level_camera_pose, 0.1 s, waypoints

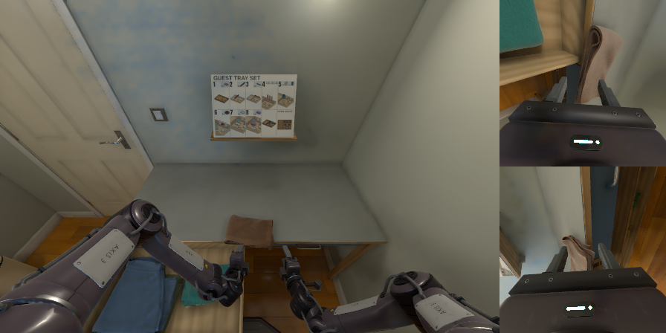R 157 804 275, -8 47 88, 0 88 -48, 59. L -39 791 271, 12 67 73, 0 -74 68, 60. Base. Head 0 43. Camera 1653, 0 68 73, 100 0 0
R539701319492547588500588452059 L490698318512567573500426568060 B500500500 E500500

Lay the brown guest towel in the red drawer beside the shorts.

R522708318491538592500592462068 L480706321507543590500410543064 E497500
